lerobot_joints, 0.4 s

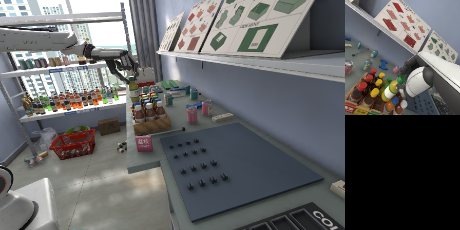R joints -27 -6 99 -76 67 56, 640 107 1085, 37 -18 -91, 81 -42 41, 20, tips 21 43 176, 33 85 177, 9 83 178, -14 60 80, -31 60 72. Torso joints 305. Base. Camera 291 -667 1219, 55 74 -39, 78 -63 -8
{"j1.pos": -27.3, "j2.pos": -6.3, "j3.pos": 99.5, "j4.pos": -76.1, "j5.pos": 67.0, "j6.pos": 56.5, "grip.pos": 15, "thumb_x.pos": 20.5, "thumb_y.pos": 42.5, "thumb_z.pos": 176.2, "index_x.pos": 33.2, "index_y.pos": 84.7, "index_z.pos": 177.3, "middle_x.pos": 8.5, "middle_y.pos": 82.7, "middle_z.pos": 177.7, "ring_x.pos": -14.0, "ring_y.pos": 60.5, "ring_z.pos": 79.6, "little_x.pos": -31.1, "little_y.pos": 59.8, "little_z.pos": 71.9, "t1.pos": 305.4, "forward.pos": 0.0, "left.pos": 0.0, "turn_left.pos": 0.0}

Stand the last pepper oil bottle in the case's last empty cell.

{"j1.pos": -27.1, "j2.pos": -5.8, "j3.pos": 106.4, "j4.pos": -78.3, "j5.pos": 62.4, "j6.pos": 65.0, "grip.pos": 4, "thumb_x.pos": 21.5, "thumb_y.pos": 58.6, "thumb_z.pos": 172.1, "index_x.pos": 32.1, "index_y.pos": 77.6, "index_z.pos": 174.7, "middle_x.pos": 8.0, "middle_y.pos": 75.0, "middle_z.pos": 173.9, "ring_x.pos": -14.5, "ring_y.pos": 60.1, "ring_z.pos": 79.6, "little_x.pos": -30.4, "little_y.pos": 59.4, "little_z.pos": 72.3, "t1.pos": 305.5, "forward.pos": 0.0, "left.pos": 0.0, "turn_left.pos": 0.0}
